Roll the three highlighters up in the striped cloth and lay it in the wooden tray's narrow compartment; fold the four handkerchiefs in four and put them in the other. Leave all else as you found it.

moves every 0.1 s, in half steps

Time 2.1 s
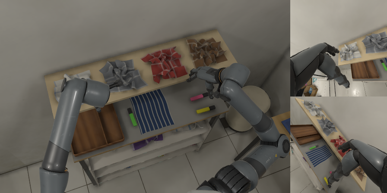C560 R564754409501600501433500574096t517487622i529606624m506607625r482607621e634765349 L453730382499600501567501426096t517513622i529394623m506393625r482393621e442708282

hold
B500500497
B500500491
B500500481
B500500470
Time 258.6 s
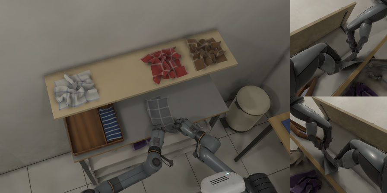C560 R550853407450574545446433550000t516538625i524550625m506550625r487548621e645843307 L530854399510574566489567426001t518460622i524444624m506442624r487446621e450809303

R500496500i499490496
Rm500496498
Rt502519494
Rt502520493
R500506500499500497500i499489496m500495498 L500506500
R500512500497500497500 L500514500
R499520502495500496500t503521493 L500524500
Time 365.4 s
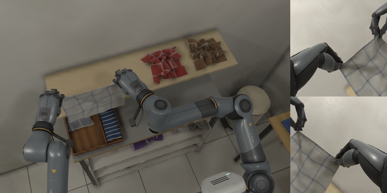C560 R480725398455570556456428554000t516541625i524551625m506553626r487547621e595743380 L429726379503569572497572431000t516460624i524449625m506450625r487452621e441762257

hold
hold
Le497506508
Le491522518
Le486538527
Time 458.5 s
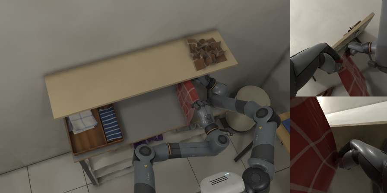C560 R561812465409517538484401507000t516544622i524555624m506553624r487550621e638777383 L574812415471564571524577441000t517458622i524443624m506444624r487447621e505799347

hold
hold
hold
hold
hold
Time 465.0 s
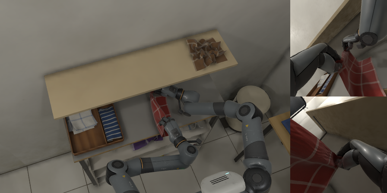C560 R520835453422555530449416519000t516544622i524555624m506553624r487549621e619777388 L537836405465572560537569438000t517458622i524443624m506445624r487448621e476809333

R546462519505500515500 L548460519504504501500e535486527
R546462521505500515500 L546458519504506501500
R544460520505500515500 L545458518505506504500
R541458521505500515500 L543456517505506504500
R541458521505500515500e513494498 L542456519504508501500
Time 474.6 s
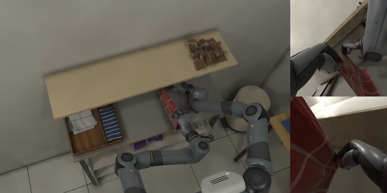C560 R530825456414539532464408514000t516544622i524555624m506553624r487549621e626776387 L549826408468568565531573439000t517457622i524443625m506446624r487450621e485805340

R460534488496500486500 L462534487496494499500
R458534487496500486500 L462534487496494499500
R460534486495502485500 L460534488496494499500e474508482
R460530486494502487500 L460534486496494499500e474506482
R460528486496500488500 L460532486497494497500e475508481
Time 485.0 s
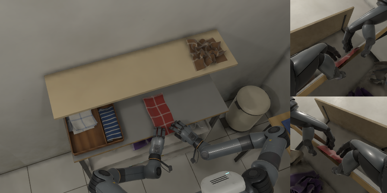C560 R550870407444565552452424544046t517516624i526578625m506577625r485578621e655798369 L532871400512560579491580441052t516488624i527420625m506419625r484419621e460806322

R500500500
Re512516483
Re527536461
Re531546448
Re528548444
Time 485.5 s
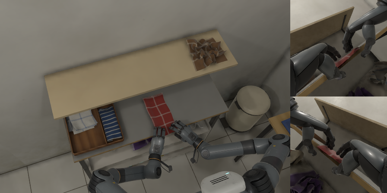C560 R550870407444565552452424544046t517516624i526578625m506577625r485578621e660804362 L532871400512560579491580440052t516488624i527420625m506419625r484419621e460806322

Re523548442
Re518550438
Re514550437
Re507552432
Re502554429
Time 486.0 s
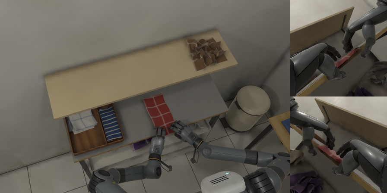C560 R550870407444565551452424543046t517516624i526578625m506578625r485578621e665818345 L532871400512560579491580440052t516488624i527420625m506419625r484419621e460806322

R501500503499502502500e494552428
Re488552428
Re482548430
Re480542438
Re478532448
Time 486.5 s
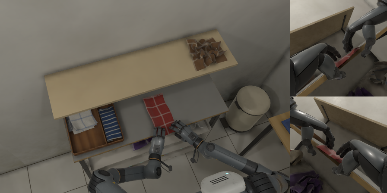C560 R550870407444565552453424544046t517516624i526578625m506578625r485578621e661831327 L532871400512560579491580440052t516488624i527420625m506419625r484419621e460806322

R500500500e481524459
Re488516474
hold
hold
hold
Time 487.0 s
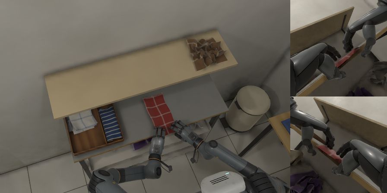C560 R550870407444564552453423544046t517516624i526578625m506578625r485578621e658834321 L532871400512560579491580440052t516488624i527420625m506419625r484419621e460806322

R505494491
R512490483
R519486475
R523484470
R519486475e517488470
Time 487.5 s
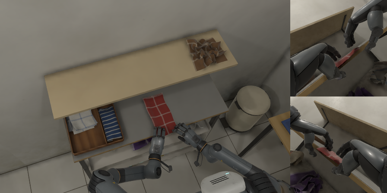C560 R555867401444564552453423544046t517516624i526578625m506578625r485578621e663831317 L532871400512560579491580441052t516488624i527420625m506419625r484419621e460806322

R515490482e509492476
R508494490e505496487
Re501500496
hold
hold
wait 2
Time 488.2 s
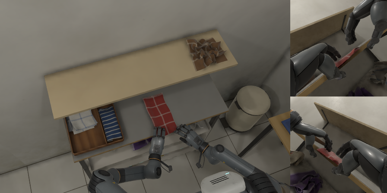C560 R556866399443564552453423544046t517516624i526578625m506578625r485578621e664830313 L532871400512560579491580440052t516488624i527420625m506419625r484419621e460806322

R501502503501502498500
R504504506
R506506506502502501500
R509506510501502503500e491508488
R511508512501504503500e496504494
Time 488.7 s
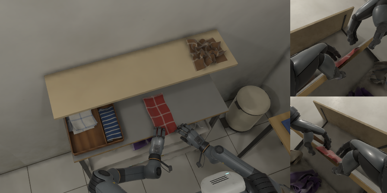C560 R558868401444564553454423544046t517516624i526578625m506578625r485578621e663831312 L532871400512560579491580441052t516488624i527420625m506419625r484419621e460806322

R512508513e494506494
R512508513502504501500e491508488
R514506514502504501500e489508488
R514506514502504501500e488508485
R514504514501504503500e486510485
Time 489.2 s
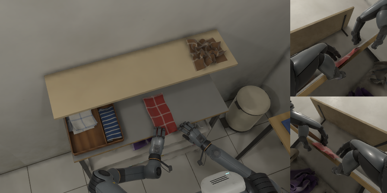C560 R562869405445562556456422544046t517516624i526578625m506578625r485578621e661833309 L532871400512560579491580441052t516488624i527420625m506419625r484419621e460806322

R514502514501502503500e486510485
R513500511504502501500e485510482
R511498506e483512481
R508496503e484512479
R506494502501500503500e483510481
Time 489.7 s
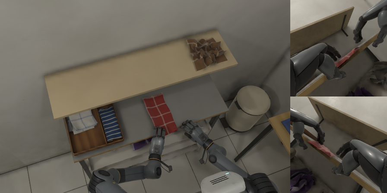C560 R565869408445561557457421544046t517516624i526578625m506578625r485578621e657836304 L532871400512560579491580440052t516488624i527420625m506419625r484419621e460806322

R503494499e483510483
R498494495500498500500e483510483
R496492492e481508483
R493492489500498500500e483508483
R489494488500496500500e484508486
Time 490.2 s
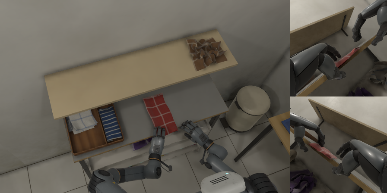C560 R564867406444561556457421543046t517516624i526578625m506578625r485578621e652838300 L532871400512560579491580440052t516488624i527420625m506419625r484419621e460806322

R488494487499496497500e484506486
R486496485e486504486
R486498485498498499500e488504487
R486498485498496499500e489506490
R488500487499496497500e490504492
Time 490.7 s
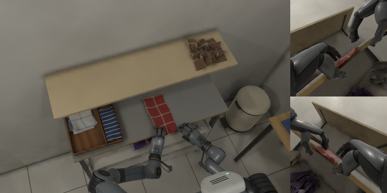C560 R560867402444563554454422543046t517516624i526578625m506578625r485578621e649840296 L532871400512560579491580440052t516488624i527420625m506419625r484419621e460806322

R489500490499498497500e492502493
R491500490498498499500e493502495
R493500491498498499500
hold
hold
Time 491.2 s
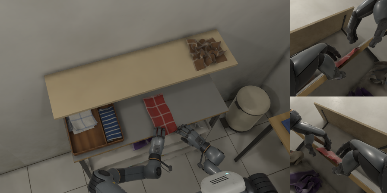C560 R558867400444564552453423544046t517516624i526578625m506578625r485578621e647840295 L532871400512560579491580440052t516488624i527420625m506419625r484419621e460806322

R498502499
R490506503
R483510511i500499500 Lt501499500
R473514522 L499500504
R468516529t500501500r500499500 L500502506r500501500
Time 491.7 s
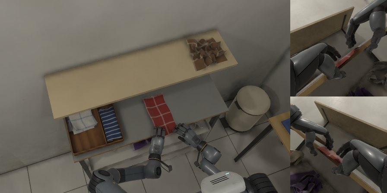C560 R554869403444564552453423543045t517516624i526577625m506578625r485578621e644842297 L532871400512560579491580441051t517487624i527420625m506419625r484419621e460806322

R469510534 L498500512
R475504536498500499500t500502500i500498500m500498500r500498500 L495498515m500501500r500502500
R484498526t501505499i500496499m500498499 L495498515498500499500t500494499i500503499m500502499
R493496514497500497500t500502500i500497500m500497500r500498500 L497498509t500498500i500502500m500503500r500502500
Rt500503500i500498500r500498500 L499496504497500501500t500497500i500502500m500502500r501506500
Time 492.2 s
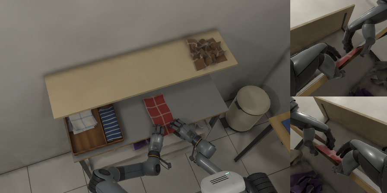C560 R549870410445566551452425545039t517519623i526574625m506575625r485576621e640845306 L531871403512561578491579440046t517484624i526422624m506422625r485421621e461805323

R500496500499500497500t500508499i500496499m500497499r500497500 L500496500496500501500t500492499i500505500m500504499r501506500
R503496499t500500501i500499500m500499500 L500496500496500501500t500499500i500501500m500501500r500503500
R502496501499500497500t500505499i500496499m500498499r500497500 Lt500494500i500504500m500503500r500503500
R500498500497500497500t500499501i500500501m500499501 L501496498497500501500t501488498i499507499m500505499r500503500
R501496498t500504499i500499500m500499500r500497500 L499496496496500501500t501480496i499511499m500507499r500504500
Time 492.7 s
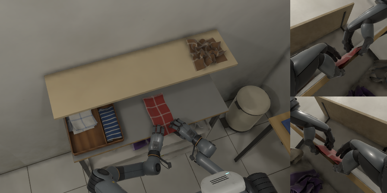C560 R549869410446568550450427546032t517524623i526571624m506573625r485572621e641844307 L531871403512564576490577437034t518478623i526429624m506427624r485428621e460804322

R501496498498500499500t501509499i500496500m500498500 L501494498496500501500t501483497m500506499r500504500
R501498498498500499500t500501500i500497500m500496500r500497500 L500492500496500501500t500484497i500506499m500505500r500504500
R503498499499500497500t500502500i500498500m500498500r500495500 L497492503t500492499i500502500r500505500
R502498501499500497500t499497501i500499500m500499500r500498500 L497494503497500501500t499499500i500499500r500505500
R500496500t500501500r500496500 L497492503t499499500i500499501r500504500
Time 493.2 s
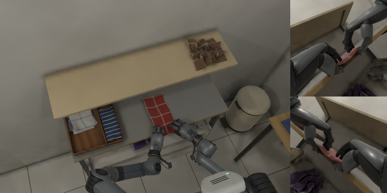C560 R550869409447569549449428547026t517527623i525568624m506570624r486567621e642844307 L531870402512567573490574434021t519471623i525435624m506433624r486435621e458802322

R501496498498500499500t500506498i500496499m500498499r500497500 L497492501497500501500t498497499m500502500r500503500
R503498499t500499500i500501500m500499500r500499500 Lt499495499i500501500r500502500
R503496499499500497500t500504500i500498500m500499500r500498500 L498492499t499493498i500503499m500502500r500502500
Rt500497502i500500501m500499501r500501500 L499492497498498499500t499491498i500503499m500502500
R501496498498500499500t500501501i500497501m500496501r500499500 L499490497t499490498i500503500m500502500e497488503
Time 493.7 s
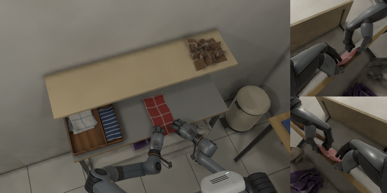C560 R550868409448571548448429548022t517529624i525566625m506568625r486565621e644843308 L531869402511569572490572432019t519472623i525437623m506436624r486438621e458801322

R501496496498500499500i500497500m500495500 L499490496497500501500t499488497i500503500m500502500r500501500
R501496498t500504499m500499499r500496500 L497494497t499494499i500501500m500501500r500502500
R502498501499500497500t501511497i500494498m500498498r500495500 L498498499497500501500r500502500
Rt500502500i500499500m500498500r500497500 L498498499497500501500m500501500r500502500
R501498498t500503499i500498499m500498500r500497500 L499498497497500501500
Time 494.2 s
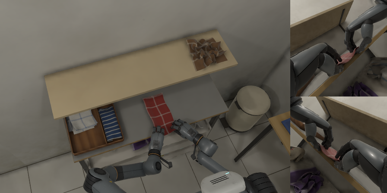C560 R550867409449572547447431549011t517535623i525561624m506564624r486560621e645843309 L531867401511571570489571430012t518466622i525439623m506437624r486440621e457799322

R501498496498500499500t499497501i500501501m500500501r500499500 L499498497497500501500r500501500
Rt500500501i500497501m500496501 L499498497497500501500r500501500
R501498498499500497500t500501501i500498501r500498500 L501498496496500501500i500501500m500501500
R503498499i500496500m500495500 Lt500498499
R503498499498498499500t500503499i500497499m500499499r500495500 L499498497498500499500t500497499i500502500m500501500
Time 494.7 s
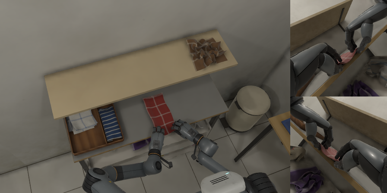C560 R551867408450573546446432550007t517535624i525559625m506559625r486558621e646842309 L531867400510573568489569428008t518464622i525439623m506438624r486441621e456798322

R503500499498500499500t501509497i499494498m500497498r500495500 L499500497498500499500t499503502i500498501m500500501r500503500
R501500498t501516495i499491497m500496498 L499500497497500501500t499502502i500501501m500503501r500505500
R501500498499500497500t502517493i499490496m500495498 L499500496497500501500t499501502r500505500
R501498498t502515495i499491497 Lt500497500i500503500m500505500r501506500
Rt502514494 Lt500495500i500504500m500505500r501506500
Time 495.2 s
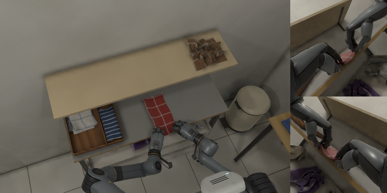C560 R551867408451574545445433550000t517541622i524556624m506558624r487553621e647842310 L530867400510574567489568427006t517464623i525441624m506442625r487448621e455797321

Lt500495500i500504500m500505500r501506500
Rt502515494m500495498r500499500 Lt500496500i500504500m500505500
Ri499490496 Lt500496500i500504500m500505500
Lt500495500i500505500m500506500
Lt500493500i499506500m500507499
Lt500497499i499507499
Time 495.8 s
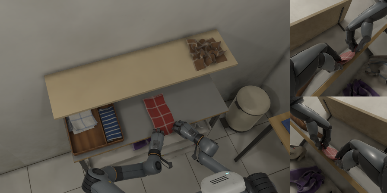C560 R551867408451574545445433550000t517541622i524556624m506558624r487552621e648842309 L530867400510574567489568427000t516462625i524444626m506448627r487453621e455797321

L500500500t501492498i500505499m500505498
Lt502482495i499510497m500508497
Lt503474491i499513495m500509495
Lt503471490i499515494m500510495
Li499515494
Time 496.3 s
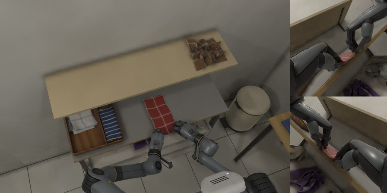C560 R551867408451574545445433550000t517541622i524556624m506558624r487552621e648842309 L530866400510573567489568427000t516461625i524447626m506448627r487453621e455797321

hold
hold
hold
R500488500 L500490500498500499500m500511494
R499476502 L499478502
R499460504 L497462503497500501500
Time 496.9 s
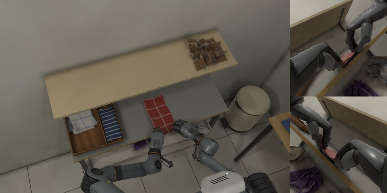C560 R551863408451575545445433551000t517541622i524556624m506558624r487552621e649841310 L530863400510574566489567427000t516460625i524446626m506448627r487453621e455796321

R497450503 L496450505e485462499
R497444503 L498444506e485458499
R497446503 L499444504e487466495
R495446502e519486530 L497444503e484466490
R493444502500498500500e520486535 L493446502e485464488
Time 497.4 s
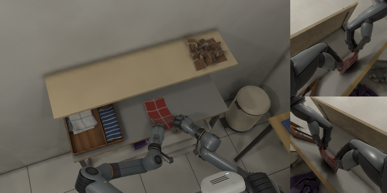C560 R550848409451574545445433550000t517541622i524556624m506558624r487552621e653838317 L529848401510575566489566426000t516460625i524446626m506448627r487453621e451786320

R491444501e516486533 L491446501e486464486
R489446500502498501500 L490446499e485466484
R487446500 L488444498e485466482
R485446499500496500500 L486446497500498500500e487466483
R486448497 L484448497e486466480
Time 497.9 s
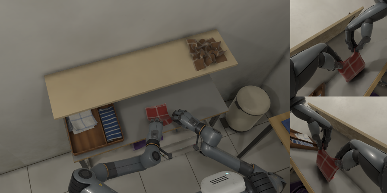C560 R546833409450574544444433549000t517541622i524556624m506558624r487552621e656834326 L526833401509575566489566426000t516460625i524446626m506448627r487453621e447777315

R485448495500498500500 L485448495501498498500e485464478
R481448493499498502500 L482448491
R478448490 L478448490500498500500
R475454487500498500500 L475454487
R472454484 L473454486500498500500
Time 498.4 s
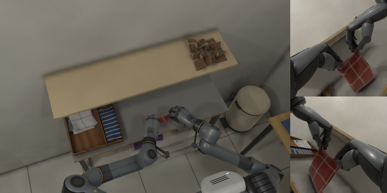C560 R541820406449574543443433548000t517541622i524556624m506558624r487552621e654832335 L520820398509575566490566426000t516460625i524446626m506448627r487453621e442767307

R472458484500498500500 L470458483
R469458480 L469458480500498500500
R467460480500498500500 L467460480e488468445
R467460480 L467462480500498500500e493468447
R465462479500498500500 L467462480
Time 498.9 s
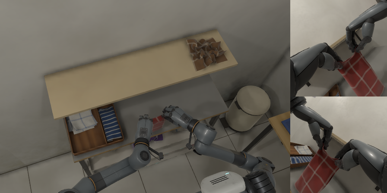C560 R532809400448574542443433547000t517541622i524556624m506558624r487552621e646833344 L511809393507575566491566426000t516460625i524446626m506448627r487453621e439759293

R467464480 L468464478501498498500
R473470482500498500500 L471472481
R479480486 L479480486
R490490492500498500500
L498496499
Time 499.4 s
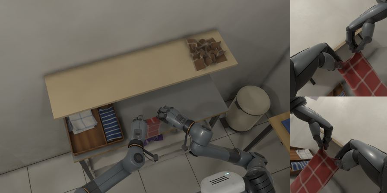C560 R526803397448574542442433546000t517541622i524556624m506558624r487552621e639833350 L506803389507574566492567426000t516460625i524446626m506448627r487453621e439756281

hold
hold
hold
hold
hold
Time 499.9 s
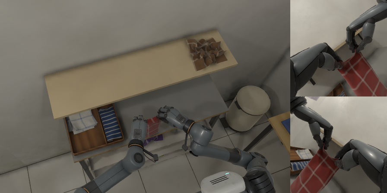C560 R526803397447574542442433546000t517541622i524556624m506558624r487552621e639833350 L506803389507574566492567426000t516460625i524446626m506448627r487453621e439756280

hold
hold
hold
hold
hold
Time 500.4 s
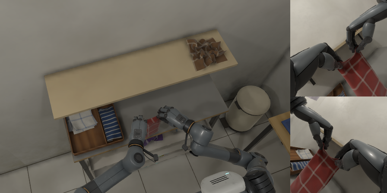C560 R526803397447574542442433546000t517541622i524556624m506558624r487552621e639833350 L506803389507575566492567426000t516460625i524446626m506448627r487453621e439756281

hold
hold
hold
hold
hold
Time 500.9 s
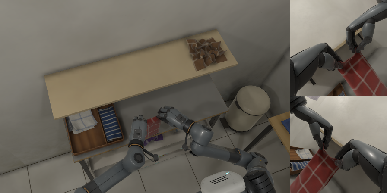C560 R526803397447574542442433546000t517541622i524556624m506558624r487552621e639833350 L506803389507575566492567426000t516460625i524446626m506448627r487453621e439756281

hold
hold
hold
hold
Le497516497
Le494528494
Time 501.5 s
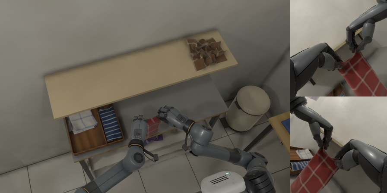C560 R526803397447574541442433546000t517541622i524556624m506558624r487552621e639833350 L506803389507575566492567426000t516460625i524446626m506448627r487453621e438757280

Le496532494
Le494530492
Re502496505 Le496532494
R500498500 L502500501e497532497
Le496534494
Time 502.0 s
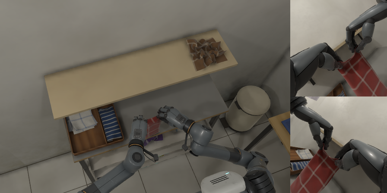C560 R526803397447574542442433546000t517541622i524556624m506558624r487552621e640832351 L506803389507575566492567426000t516460625i524446626m506448627r487453621e437766278

Le496536492
L501502498e498536493
Le496542492
L502500501e500550494
L502500501e502552494
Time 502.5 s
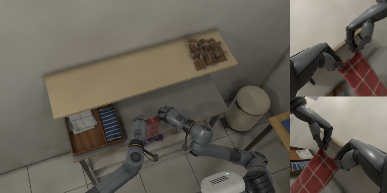C560 R526803397447574542442433546000t517541622i524556624m506558624r487552621e640833351 L506803389507575566492567426000t516460625i524446626m506448627r487453621e436777276

Le503550492
L503500499500500500500e506556494
R492500497 L495500496e503538484
R481498493 L481496493e501502475
R467496486500498500500 L464496487500498500500
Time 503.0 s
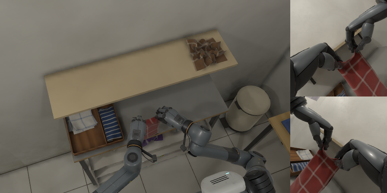C560 R524803396447574541442433546000t517541622i524556624m506558624r487552621e638833352 L503803388507575566492566426000t516460625i524446626m506448627r487453621e437786273

R454494481500496500500 L452494481
R447492477500496500500 L444492478501496498500
R447494477501496498500 L442492477
R450494478502496501500 L448494479502498501500
R455496482502496501500 L455496484502498501500e514448460
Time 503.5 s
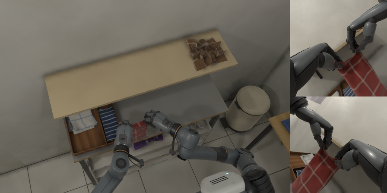C560 R509801390446574540440433544000t517541622i524556624m506558624r487552621e625834356 L489801383505574567494567426000t516460625i524446626m506448627r487453621e439772257

R459496483 L459496485500496500500e514452467
R458496481500496500500 L457498483
R450496478 L452498479500498500500
R445498476500496500500 L445496476
R445496476500496500500e454492509 L442496477500496500500
